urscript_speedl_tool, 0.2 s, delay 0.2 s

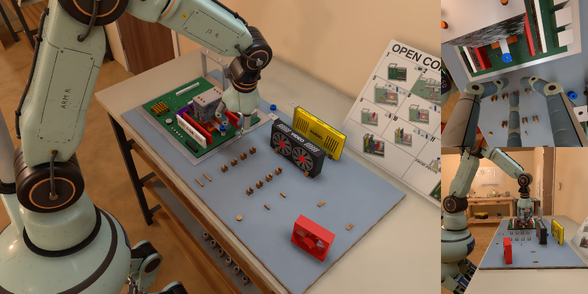R 19 638 703, -13 99 11, 98 14 -13, 24, tips 0 -20 147, 17 10 147, -18 10 146. Base. Camera 726, -3 71 70, 100 4 0

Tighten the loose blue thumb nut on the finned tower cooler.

speedl(in_tool([0.039, -0.023, -0.015, 0.15, 0.28, -1.80]), a=5)
rq_move(211)
set_thumb([0.000, 0.000, 0.000])
set_index([0.000, 0.000, 0.000])
set_middle([0.000, 0.000, 0.000])
set_base([0.000, 0.000, 0.00])
